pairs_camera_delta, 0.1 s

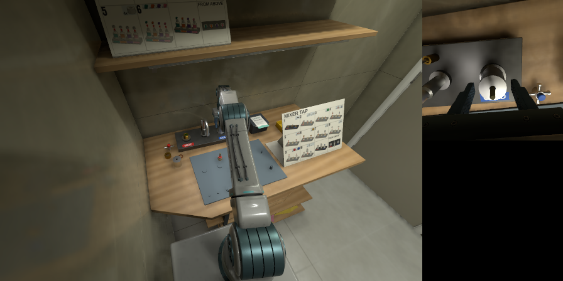R 66 -101 1043, 0 70 71, 96 -21 21, 62. Base. Head -17 46. Camera 772, 0 -70 -72

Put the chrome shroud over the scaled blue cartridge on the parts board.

position x=+0 y=+6 z=+7 rotation rx=+0.5 ry=+0.0 rz=+0.0 | base forward=+0 left=+0 turn_left=+0.0
